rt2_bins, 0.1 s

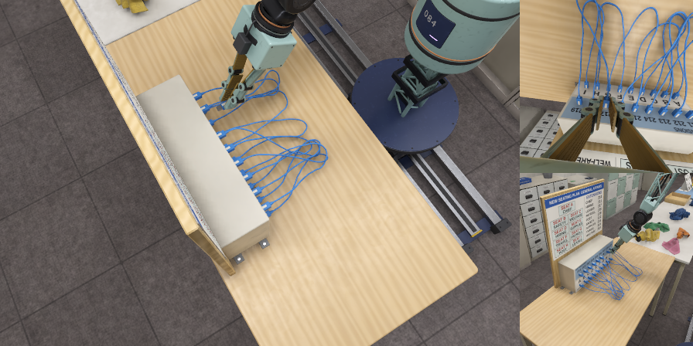R 831 -36 198, 49 -2 -87, 2 100 -1, 15. Camera 1017 463 1093, -15 -30 -94, -86 51 -2

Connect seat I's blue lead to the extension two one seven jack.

0 133 128 120 128 128 129 255
